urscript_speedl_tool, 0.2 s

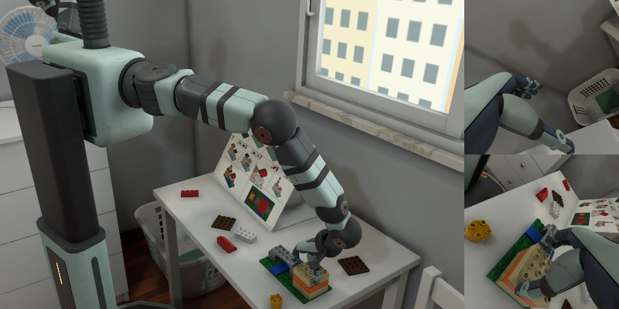R 176 723 821, 0 100 1, -53 0 85, 58, tips 12 2 105, 20 73 106, 5 73 105, -8 36 47. L -510 325 1512, 0 100 0, -67 0 -74, 81, tips 13 10 103, 18 -89 104, 3 -90 105, -11 -90 102. Base. Camera 792, -1 43 90, 100 1 0

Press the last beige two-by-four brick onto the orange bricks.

speedl(in_tool([0.000, 0.000, 0.000, 0.00, 0.00, 0.00]), a=5) # right
rq_move(116) # right
set_thumb([0.000, 0.000, 0.000]) # right
set_index([0.000, 0.000, 0.000]) # right
set_middle([0.000, 0.000, 0.000]) # right
set_ring([0.000, 0.000, 0.000]) # right
speedl(in_tool([0.000, 0.000, 0.000, 0.00, 0.00, 0.00]), a=5) # left
rq_move(0) # left
set_thumb([0.000, 0.000, 0.000]) # left
set_index([0.000, 0.000, 0.000]) # left
set_middle([0.000, 0.000, 0.000]) # left
set_ring([0.000, 0.000, 0.000]) # left
set_base([0.000, 0.000, 0.00])
